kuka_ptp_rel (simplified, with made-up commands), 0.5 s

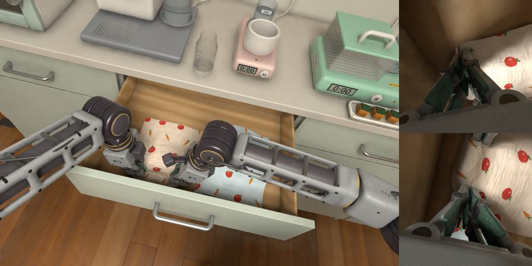R joints 75 -15 -90 66 -103 71 -9, 454 327 708, 0 29 -96, 100 0 0, 2. L joints 104 89 -118 111 95 -73 -71, 452 452 706, 0 -18 -98, 100 -2 0, 2. Torso joints 165. Camera 188 304 1354, 55 -1 -83, 18 -98 13

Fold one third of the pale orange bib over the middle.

R: PTP_REL {A1 -1.10, A2 -0.41, A3 2.53, A4 -2.51, A5 4.74, A6 2.74, A7 -2.15}
R: GRIP(5.6)
L: PTP_REL {A1 -0.34, A2 -3.11, A3 0.52, A4 -3.41, A5 4.01, A6 -6.27, A7 -0.11}
L: GRIP(5.2)
